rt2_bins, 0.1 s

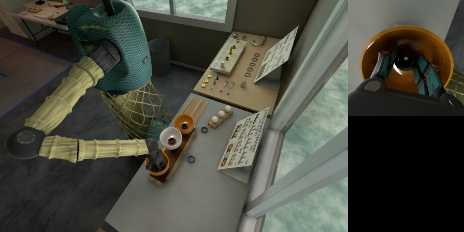R 481 -475 136, 1 -1 -100, -97 24 -1, 51. Base. Camera 828 -752 1144, -33 51 -80, 90 43 -10

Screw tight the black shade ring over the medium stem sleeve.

0 128 128 128 128 128 128 160 128 128 128
